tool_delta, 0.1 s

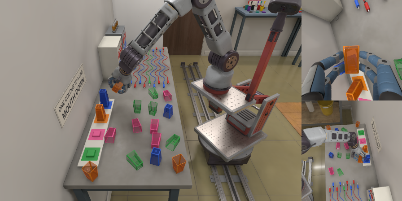R -177 557 849, -38 84 39, 81 50 -30, 34, tips 18 -25 147, 18 25 147, -18 23 147, -18 -23 147. Base. Camera 680, 0 61 79, 100 0 0

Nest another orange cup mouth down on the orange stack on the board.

R473486479511484535485t500504499i500493498m500494498r500506498 B500500500
